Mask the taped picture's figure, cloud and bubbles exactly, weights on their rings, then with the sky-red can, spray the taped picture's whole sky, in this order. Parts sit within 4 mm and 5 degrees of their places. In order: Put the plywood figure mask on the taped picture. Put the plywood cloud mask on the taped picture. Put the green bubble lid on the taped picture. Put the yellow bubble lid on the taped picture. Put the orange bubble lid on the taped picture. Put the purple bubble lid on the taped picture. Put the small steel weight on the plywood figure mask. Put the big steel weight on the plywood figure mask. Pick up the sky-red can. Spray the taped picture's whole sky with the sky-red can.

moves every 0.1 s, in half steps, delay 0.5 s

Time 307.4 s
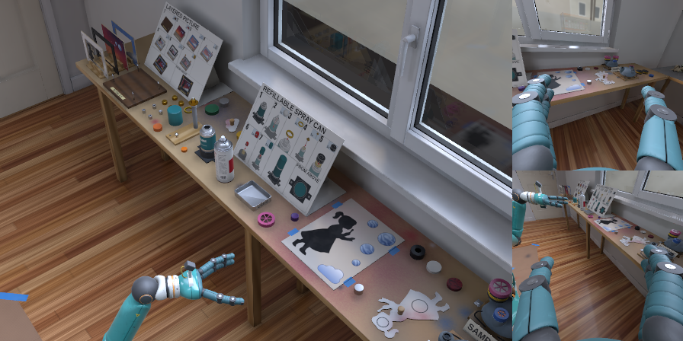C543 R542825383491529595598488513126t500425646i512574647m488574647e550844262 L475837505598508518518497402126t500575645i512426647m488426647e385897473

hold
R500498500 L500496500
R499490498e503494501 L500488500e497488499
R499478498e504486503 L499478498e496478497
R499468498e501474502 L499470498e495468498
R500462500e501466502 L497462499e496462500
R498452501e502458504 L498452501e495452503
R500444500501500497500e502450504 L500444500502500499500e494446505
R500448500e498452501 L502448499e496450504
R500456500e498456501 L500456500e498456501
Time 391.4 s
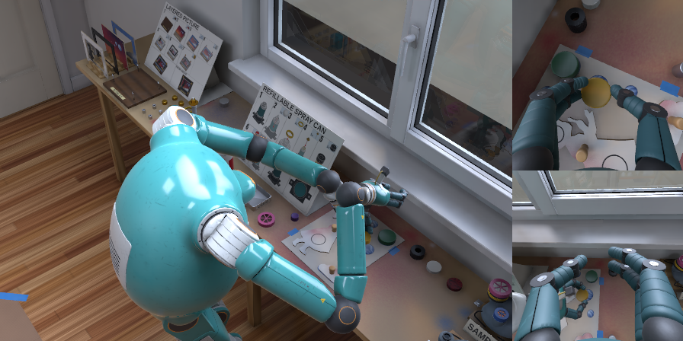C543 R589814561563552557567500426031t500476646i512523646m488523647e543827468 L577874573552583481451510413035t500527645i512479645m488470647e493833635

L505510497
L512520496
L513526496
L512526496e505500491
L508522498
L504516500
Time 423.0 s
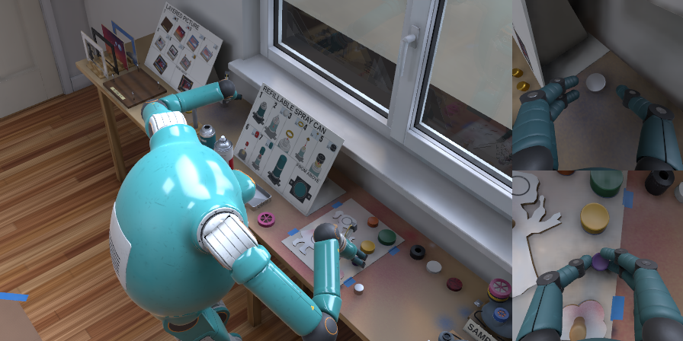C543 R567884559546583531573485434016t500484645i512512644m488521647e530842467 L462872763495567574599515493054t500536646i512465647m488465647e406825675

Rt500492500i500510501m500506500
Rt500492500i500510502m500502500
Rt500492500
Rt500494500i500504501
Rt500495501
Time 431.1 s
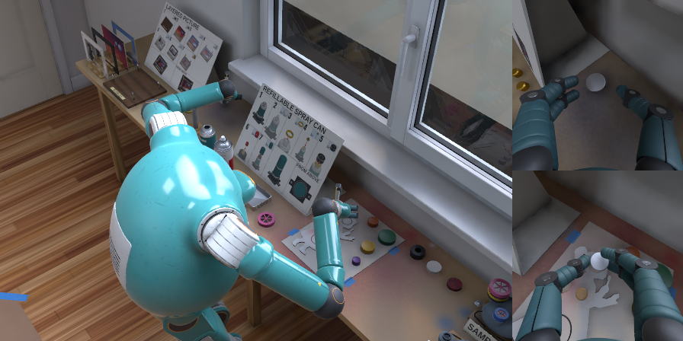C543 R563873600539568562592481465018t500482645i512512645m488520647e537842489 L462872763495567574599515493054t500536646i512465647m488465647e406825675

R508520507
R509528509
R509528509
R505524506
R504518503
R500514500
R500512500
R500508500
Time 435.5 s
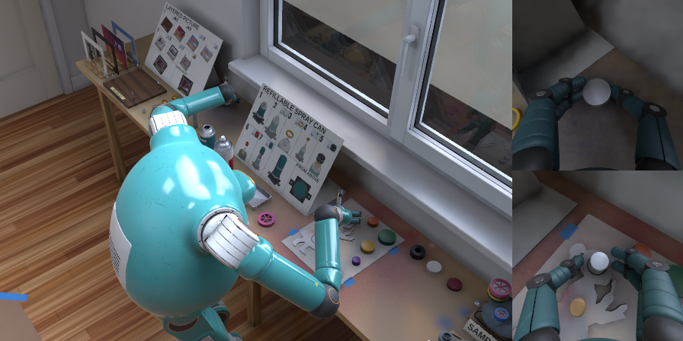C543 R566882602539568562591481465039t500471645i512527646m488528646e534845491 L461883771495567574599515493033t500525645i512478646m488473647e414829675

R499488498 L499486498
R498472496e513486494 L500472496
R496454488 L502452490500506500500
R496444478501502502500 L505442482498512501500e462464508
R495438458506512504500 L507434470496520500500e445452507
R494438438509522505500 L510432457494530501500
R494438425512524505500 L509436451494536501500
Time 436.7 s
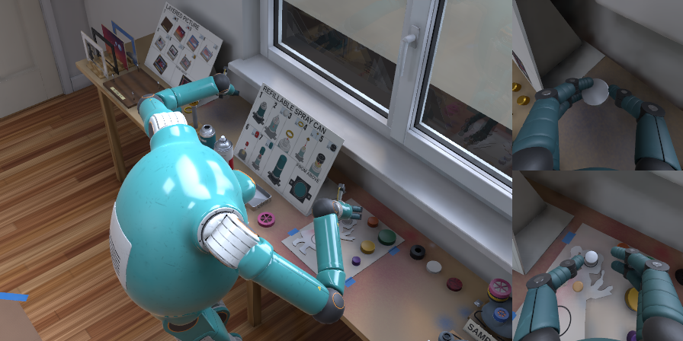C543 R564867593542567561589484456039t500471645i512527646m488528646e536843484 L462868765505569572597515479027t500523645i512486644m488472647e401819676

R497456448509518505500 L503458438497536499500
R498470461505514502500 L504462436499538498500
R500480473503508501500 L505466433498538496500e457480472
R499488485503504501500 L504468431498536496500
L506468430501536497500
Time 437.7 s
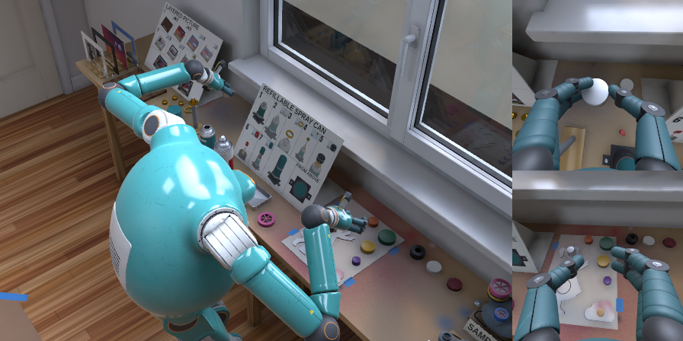C543 R563842562557561555569500428039t500471645i512527646m488528646e531840464 L468843732549572548561510422027t500523645i512486644m488472647e374801666

L516480429502536499500
L521482429502538499500
L524484430501538497500e504498503
L525484429501538497500
L528486430501538497500
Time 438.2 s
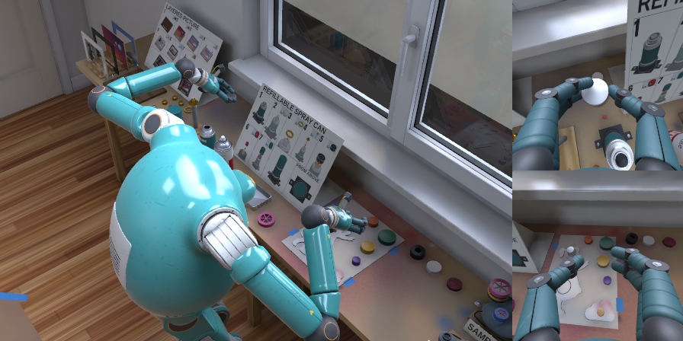C543 R563842562557561554569500428039t500471645i512527646m488528646e531840464 L471835713565571529531510406027t500523645i512486644m488472648e368800660

L531490431501538497500
L532494433502536499500t500490497m500518495
L532494435503536496500
L534496438501538497500
L536498446502536499500
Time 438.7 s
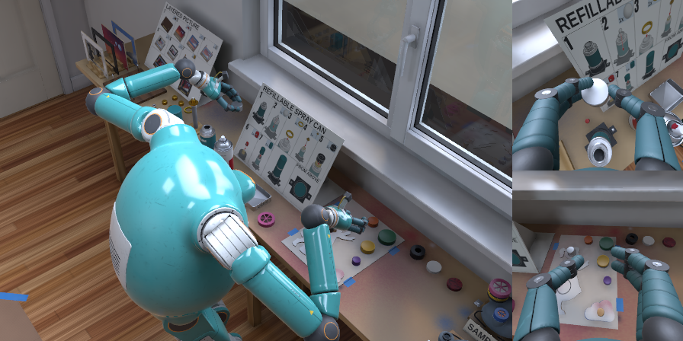C543 R563841562557561555569500428039t500471645i512527646m488528646e531840464 L476831694572569507498511401027t500523645i512486644m488472648e367801659

L533498455502530499500
L528498462501522497500
L520498472499514498500
L513498485500508500500
L504500496500504500500
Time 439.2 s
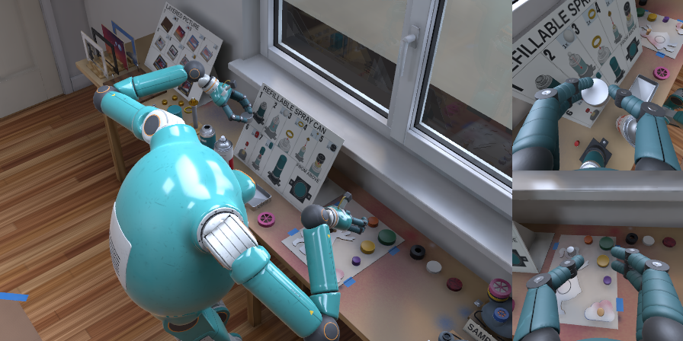C543 R563842562557561554569500428039t500471645i512527646m488528646e531840464 L485829675572568483465514407027t500523645i512486644m488472647e373802664

hold
L500498500
hold
hold
B500498502
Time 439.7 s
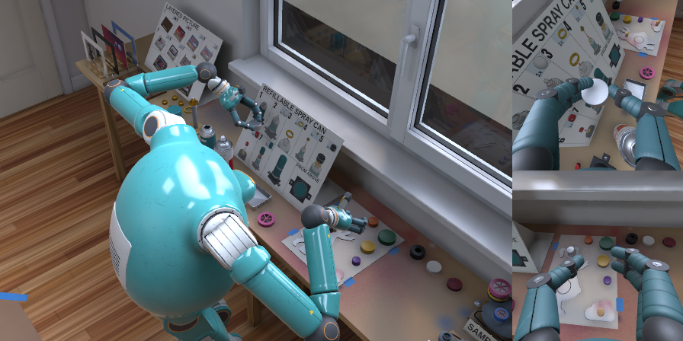C543 R563842562557561554569500428039t500471645i512527646m488528646e531840464 L492829666568567470448515416027t500523645i512486644m488472647e380801670

B500493504
L499498498 B500488507
B500483510
B499479513
B499475516
B499472518
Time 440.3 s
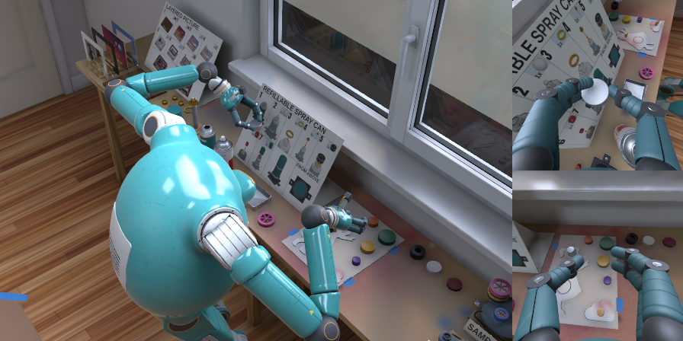C543 R563842562557561555569500428039t500471645i512527646m488528646e531840464 L492829666568567470448515416027t500523645i512486644m488472647e380801670

B500469520
B500466521
B500464522
B499462523
B499462524
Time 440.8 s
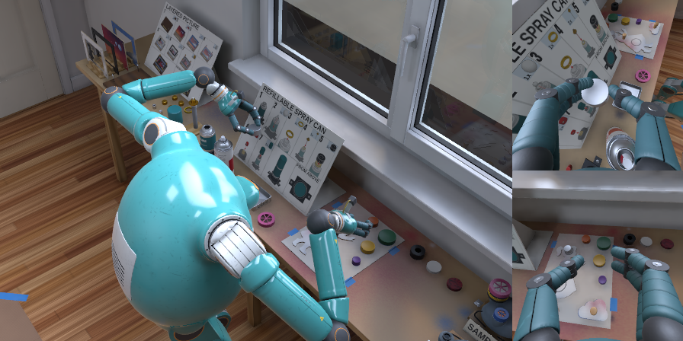C543 R566842558555561557572500431039t500471645i512527646m488528646e538840458 L491829659569567473451515414027t500523645i512486644m488472647e378801658

B500462524
B500464523
B500465522
B500467521
B499469519
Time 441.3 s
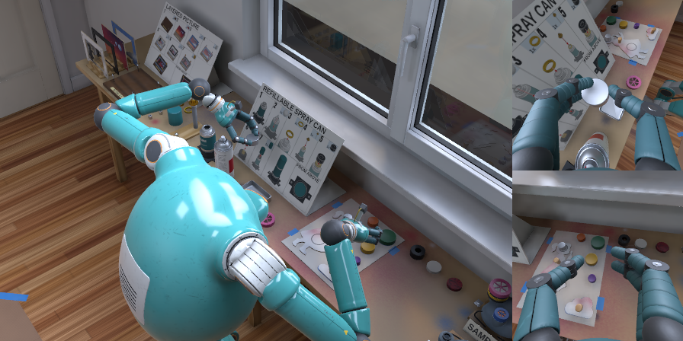C543 R572842550550561561577500436039t500471645i512527646m488528646e551840449 L489829645571567478458515410027t500523645i512486644m488472647e377801635

B499472518
B500476515
B500481512
B500485509
B499490507
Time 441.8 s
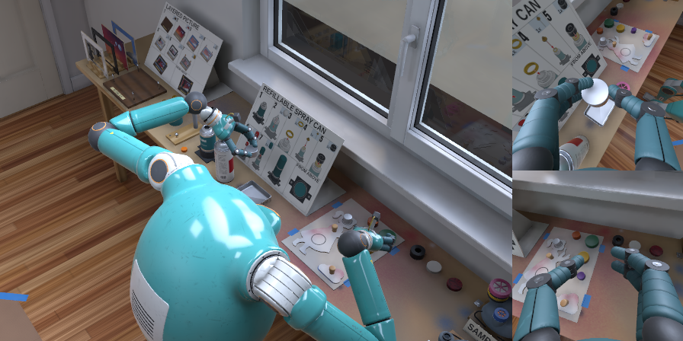C543 R579842543545561565582500443039t500471645i512527646m488528646e567840441 L488829630573567485466515407027t500523645i512486644m488472647e377801611

B499494504
hold
hold
hold
L505510493501500497500
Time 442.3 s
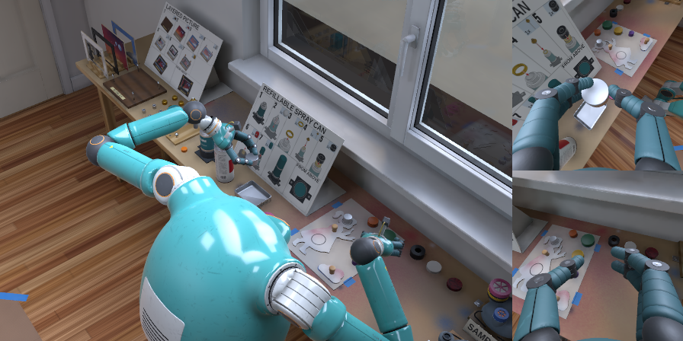C543 R584842539541561567585500448039t500471645i512527646m488528646e577840436 L488829621573567488471515405027t500523645i512486644m488472647e378801597

L513522482502500495500
L525538470502500490500
L535552463501500488500
L549564455499502489500
L561568452498504492500
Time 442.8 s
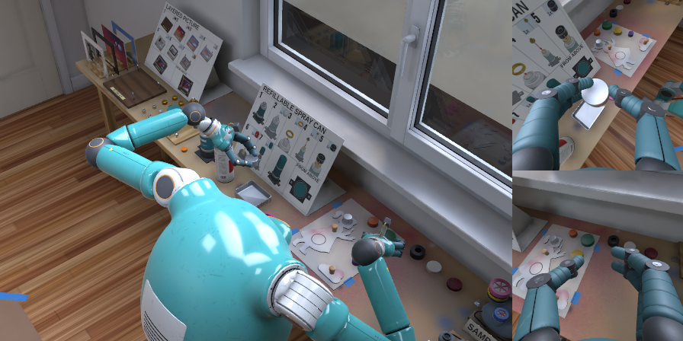C543 R584842539541561568586500448039t500471645i512527646m488528646e578840435 L488829620573567489472515405027t500523645i512486644m488472647e378801595

L567566451498506496500
L572564451499504498500
L574560450
L577556448498500501500e571588521
L580550449500498504500e581608507
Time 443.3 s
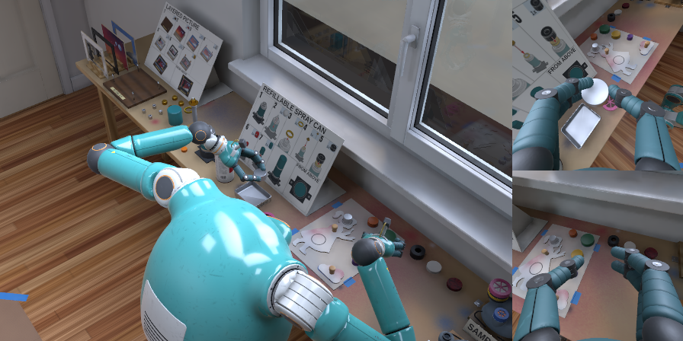C543 R584842538541561568586500448039t500471645i512527646m488528646e578840435 L496841612578561489473518405027t500523645i512486644m488472647e379806594

L582548448501496506500e591610495
L578542450502496508500
L574538455500494509500
L559532462502496508500
L544524472501496506500
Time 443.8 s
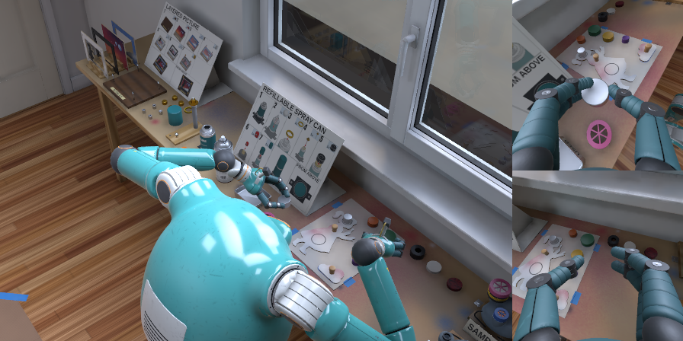C543 R584842538541561568586500448039t500471645i512527646m488528646e578840435 L515858599579560486470517406027t500523645i512486644m488472647e395819604

L527514482
L515508490
hold
hold
hold
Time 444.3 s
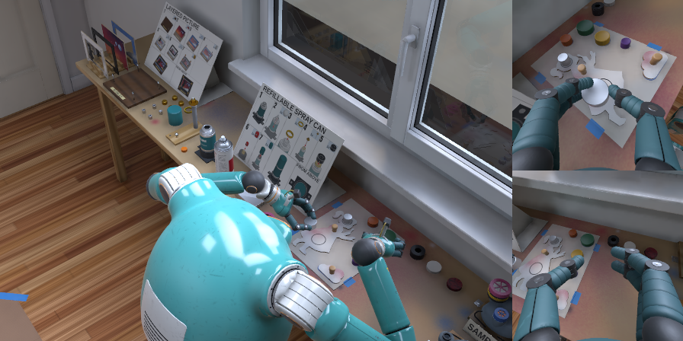C543 R584842538541561568586500448039t500471645i512527646m488528646e578840435 L535870586575566489472516405027t500523645i512486644m488472647e418843601

hold
hold
L504510498
L508522498
L510528497
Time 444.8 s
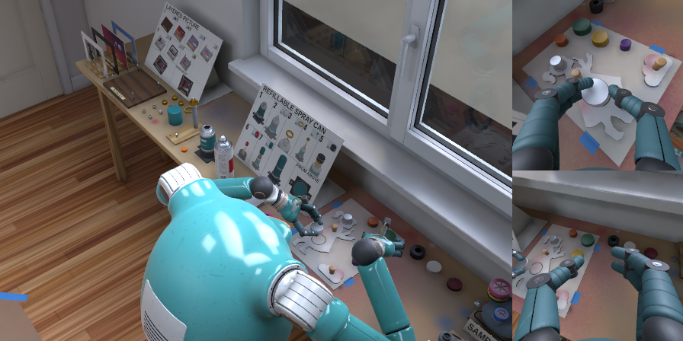C543 R584842538541561568586500448039t500471645i512527646m488528646e578840435 L539873583574567490473515405027t500523645i512486644m488472647e423847599

L508526498
L504524498
L502518499
L500514500t500491498m500518494
L500510500
hold
L500500500t500492498m500513496
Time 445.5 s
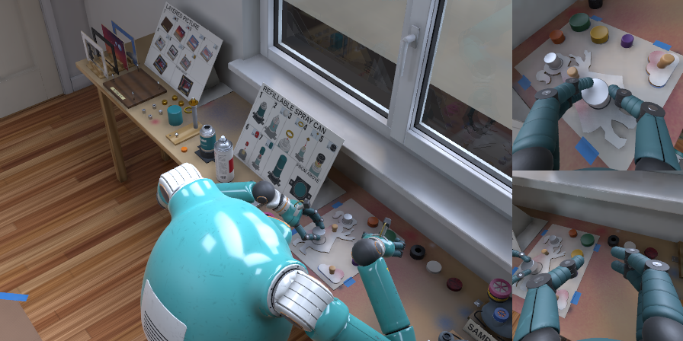C543 R584842538541561568586500448039t500471645i512527646m488528646e578840435 L541878583574567490473515405027t500523645i512486644m488472647e424849597

L500500500t500497499m500504499
Lt500500499i500499500m500499500
Lt500502500i500498500m500498500
Lt500503500i500496500m500497500
Lt500504500i500495500m500496500
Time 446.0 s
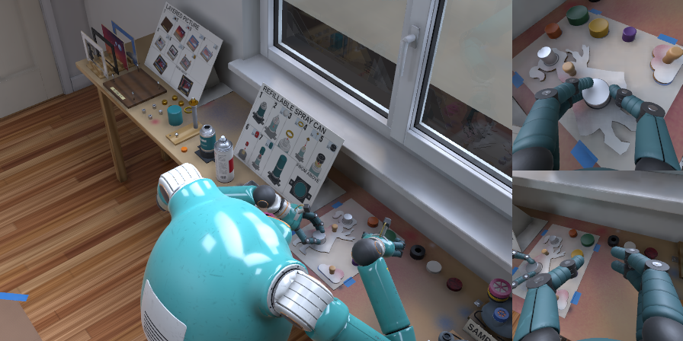C543 R584842538541561568586500448039t500471645i512527646m488528646e578840435 L541882582574567490473515405028t500525646i512486644m488473647e424850596

Lt500509500i500485502m500492500
Li500485502m500495500
Li500488502m500499500
Li500493501
hold
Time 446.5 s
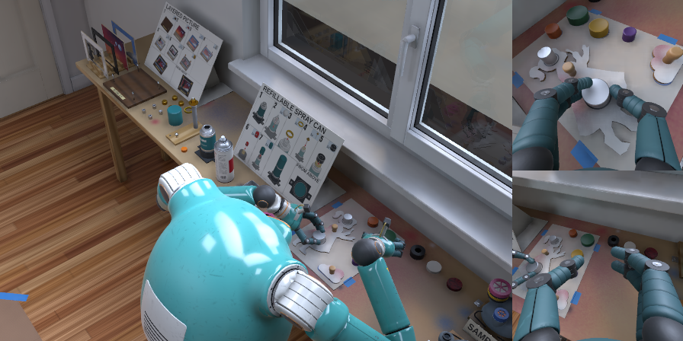C543 R584842538541561568586500448039t500471645i512527646m488528646e578840435 L541882582574567490473515405032t500527646i512484644m488470647e424850596

hold
L498488501
L496472502
L488456504498500501500
L476450510496500502500t500504500i500496500m500496499
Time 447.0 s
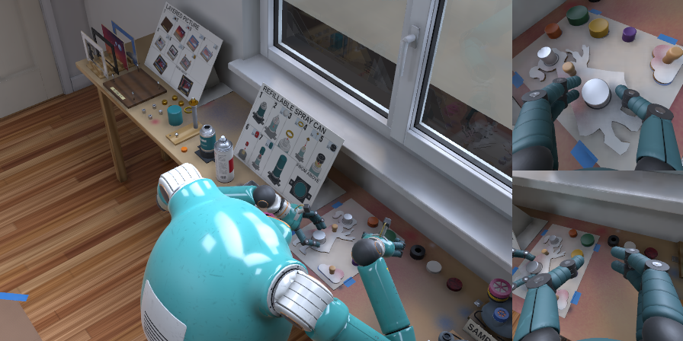C543 R584842538541561568586500448039t500471645i512527646m488528646e578840435 L541882582574567490473515405052t500535646i512467646m488465647e424850596

L455456522488500504500t500512500i500487500m500488499
L434466533481500503500t500520500i500480500m500480500
L419472540479500499500t500517500i500483500m500483500
L411478546483498497500
L410482549486496494500
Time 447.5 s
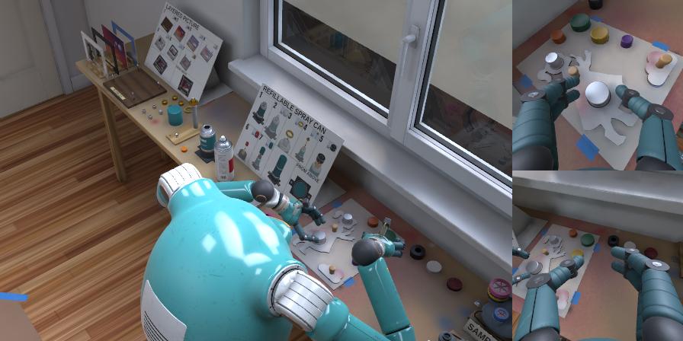C543 R584842538541561568586500448039t500471645i512527646m488528646e578840435 L540875583574567489473514405053t500535646i512466646m488466647e424848597

L409486550490494489500i500498500
L409490550494492487500
L408494552497492486500
L410496553499490485500e425490421
L409496552499488485500e436514407
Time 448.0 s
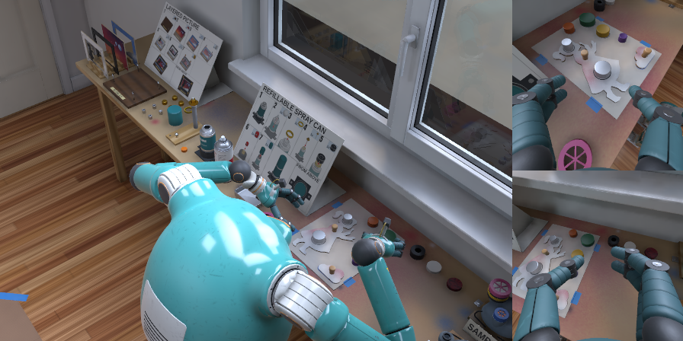C543 R584842538541561568586500448039t500471645i512527646m488528646e578840435 L520866593574564481475500403093t500556646i512446647m488445647e405833603

L408494552499488485500e450526404
L408494552502488486500
L409496552503486487500
L410496549501486488500
L408496548502486490500
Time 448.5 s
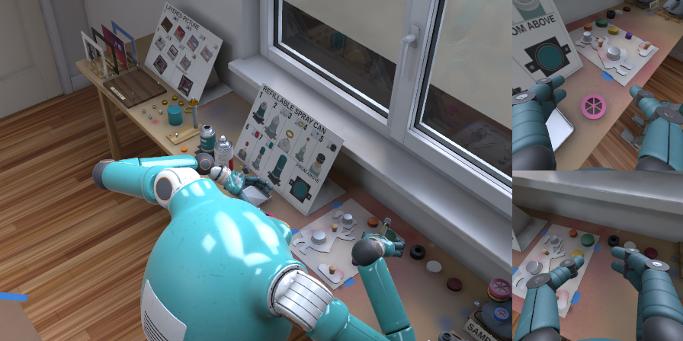C543 R584842538541561568586500448039t500471645i512527646m488528646e578840435 L496863608583554485483499401095t500557646i512445647m488445647e381818590

L408496548502484490500
L411496551502484490500
L415496558502484490500
L425496570499484489500e507510505
L441496583498486487500
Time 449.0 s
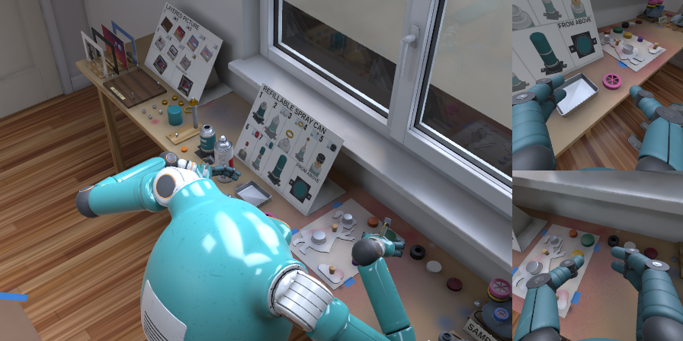C543 R584842538541561568586500448039t500471645i512527646m488528646e578840435 L471861622590543497496502400095t500557646i512445647m488445647e371824568

L459496587499488489500
L472496583497490490500
L485496568498494492500
L492498551500496496500
L494500532499496498500
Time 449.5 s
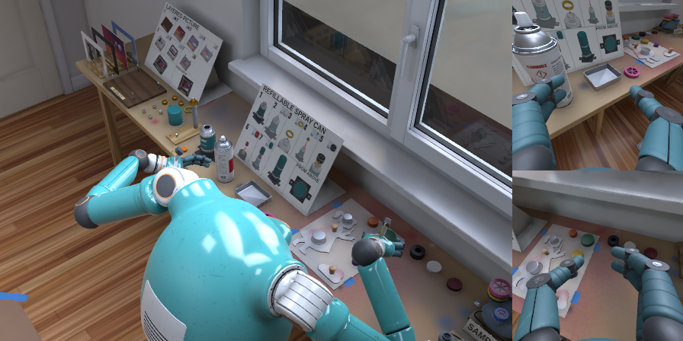C543 R584841538541561568586500448039t500471645i512527646m488528646e578840435 L448860638593534511510502401095t500557646i512445647m488445647e371828560

L496498520499498498500
hold
L501500502
hold
hold
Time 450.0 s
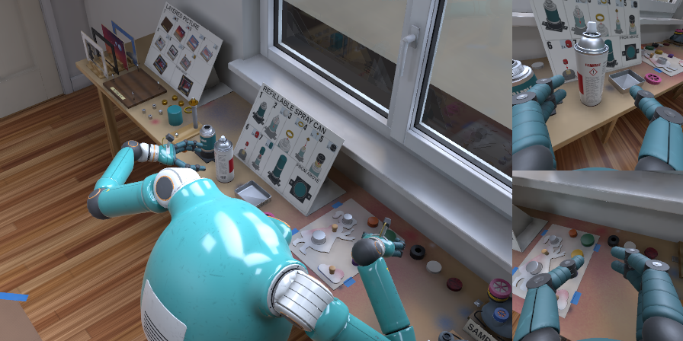C543 R584842538541561568586500448039t500471645i512527646m488528646e578840435 L442859656595527516517500401095t500557646i512445647m488445647e378831572

hold
L511504504
L525508505
L543512510
L555516513
L558518514e520512519
L555516511t500495500i500504500m500504500e518508518
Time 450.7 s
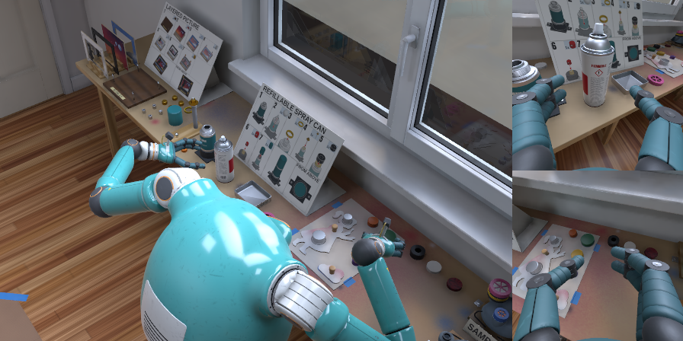C543 R584842538541561568586500448039t500471645i512527646m488528646e578840435 L442859658595527517517500402095t500557646i512445647m488445647e379832574

L545512509t500494500m500505500
L535510507i500505500m500505500
L524508504i500505500m500504500
L514504502m500503500
L507500501t500499500
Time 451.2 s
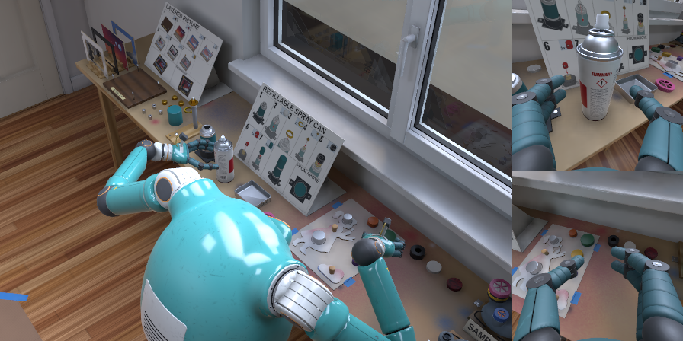C543 R584842538541561568586500448039t500471645i512527646m488528646e578840435 L455863661595527517517500401095t500556646i512445647m488445647e383835578

Lt500501500m500502500
Lt500495500i500505500m500506500
Lt500498500i500502500m500502500
Lt500497500i500503500m500504500
Lt500490500i500510500m500510500
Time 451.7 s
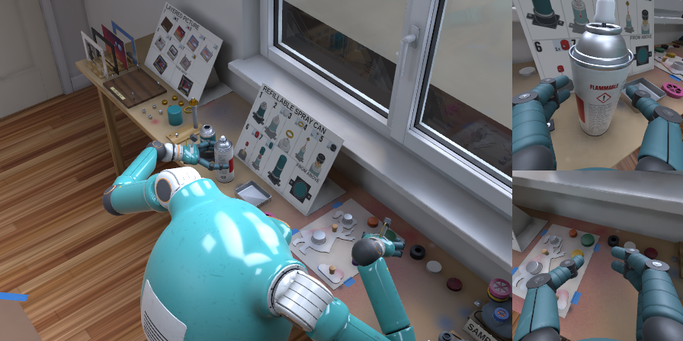C543 R584842538541561568586500448039t500471645i512527646m488528646e578840435 L462865662595527517517500401083t500551646i512452647m488451646e387837581

Li500512500m500512500
Lt500491500i500512500m500512500
Lt500500499i500500499m500501500
Lt500487498i500508499m500508499
Lt500473494i500517497m500518497
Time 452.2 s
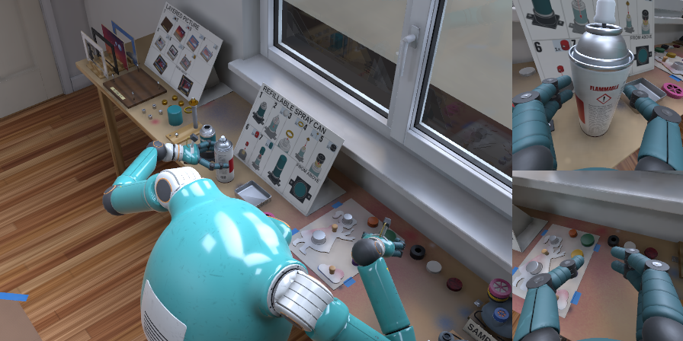C543 R584842538541561568586500448039t500471645i512527646m488528646e578840435 L462865662595527517517500402075t500548646i512455647m488456646e387837581

Lt500464489i500525494m500526493
Li500525494
Lt500465489i500528493m500529493
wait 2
L500486500
L502470499
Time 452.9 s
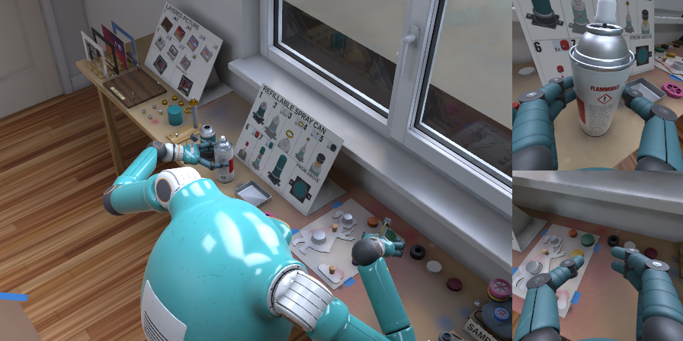C543 R584842538541561568586500448039t500471645i512527646m488528646e578840435 L462865662595527517517500401059t500539645i512463646m488463647e387837581

L511450495499502498500
L520440486495506498500
L542438472487512495500
L561440461479518495500
L574442450477522494500e505474533
L576442447477524494500e510474538
L577444444476524492500
